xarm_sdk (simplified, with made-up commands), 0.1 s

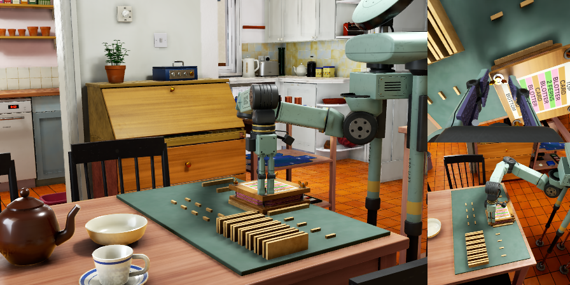R 612 238 842, 1 0 -100, 3 -100 0, 38. Base. Camera 946 1600 1199, -14 -98 -16, -99 15 -2
arm.set_servo_cartesian([611.6, 238.3, 842.1, -179.9, -0.4, 1.9])
arm.set_gripper_position(268)
base.move(0.0, 0.0, 0.0)

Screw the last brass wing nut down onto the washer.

arm.set_servo_cartesian([611.3, 238.2, 842.5, -179.8, -0.3, 32.2])
base.move(0.1, 0.0, 0.0)
